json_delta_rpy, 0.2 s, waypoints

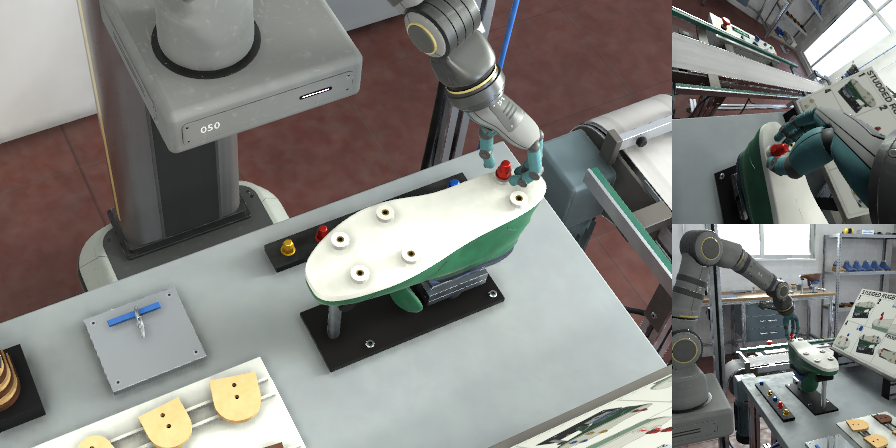R 476 211 204, 0 -2 -100, 84 55 -1, 22, tips 12 22 104, 20 57 105, 5 56 105. Base. Camera 1104 -370 1223, -51 29 -81, 44 90 5

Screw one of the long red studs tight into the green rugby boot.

{"arm": {"position": {"x": 1.5, "y": 0.2, "z": 1.7}, "rotation": {"roll": 0.6, "pitch": 0.1, "yaw": 25.0}, "thumb": {"thumb_x": 0.1, "thumb_y": -0.1, "thumb_z": 0.0}, "index": {"index_x": 0.0, "index_y": -0.2, "index_z": 0.0}, "middle": {"middle_x": 0.0, "middle_y": -0.1, "middle_z": 0.0}}}
